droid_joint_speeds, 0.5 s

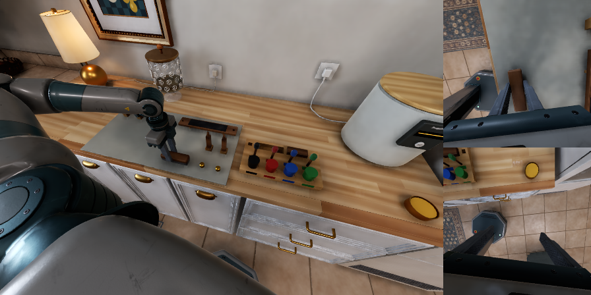R joints 158 78 -130 129 -63 103 -131, 370 -424 1226, 0 0 -100, 0 -100 0, 128. L joints 95 85 -111 134 -101 78 -25, 376 432 958, 0 0 -100, 97 25 0, 35. Torso joints 781. Base. Head 30 50. Camera 120 39 1502, 56 32 -77, 50 -87 0

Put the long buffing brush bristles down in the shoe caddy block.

[0.00, 0.00, 0.00, 0.00, 0.00, 0.00, 0.00, 0.00, 0.10, 0.02, 0.11, 0.03, 0.14, 0.14, -0.01, 1.00, 0.000, 0.000, 0.000, 0.000, 0.00, 0.00]
